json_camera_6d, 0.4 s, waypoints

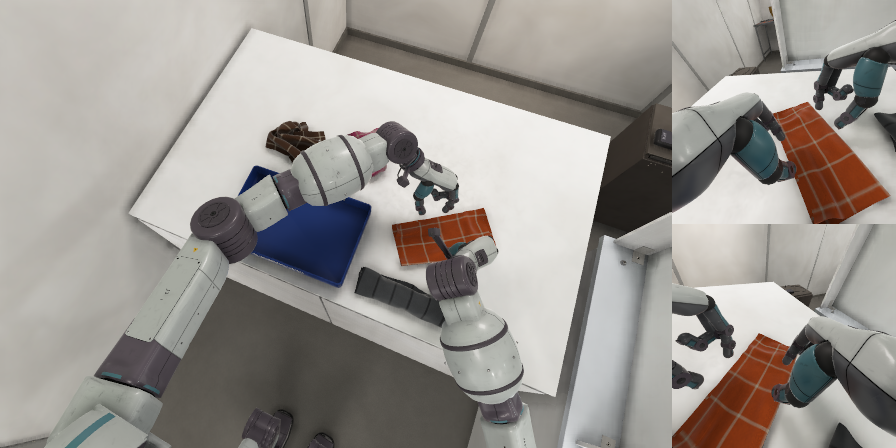R 332 65 1001, -5 2 100, 96 -26 5, 25, tips 22 26 153, 22 90 155, 9 54 93. L 273 -43 1047, 7 66 75, -100 10 0, 27, tips 21 -25 153, 22 -90 155, 9 -54 93. Base. Camera 1847, -4 -36 -93
{"right": {"position": [0.332, 0.065, 1.001], "rotation": [-0.263, -0.965, 0.002, 0.963, -0.262, 0.054], "gripper": 0.025, "thumb": [0.022, 0.026, 0.153], "index": [0.022, 0.090, 0.155], "middle": [0.009, 0.054, 0.093]}, "left": {"position": [0.273, -0.043, 1.047], "rotation": [0.072, 0.745, -0.664, -0.995, 0.099, 0.003], "gripper": 0.027, "thumb": [0.021, -0.025, 0.153], "index": [0.022, -0.090, 0.155], "middle": [0.009, -0.054, 0.093]}, "base": [0.000, 0.000, 0.000]}

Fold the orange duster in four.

{"right": {"position": [0.316, 0.076, 1.034], "rotation": [-0.158, -0.987, 0.013, 0.987, -0.158, 0.007], "gripper": 0.026, "thumb": [0.022, 0.026, 0.153], "index": [0.022, 0.090, 0.155], "middle": [0.009, 0.054, 0.093]}, "left": {"position": [0.303, -0.019, 1.072], "rotation": [0.114, 0.743, -0.660, -0.990, 0.144, -0.008], "gripper": 0.026, "thumb": [0.021, -0.025, 0.153], "index": [0.022, -0.090, 0.155], "middle": [0.009, -0.054, 0.093]}, "base": [0.000, 0.000, 0.000]}
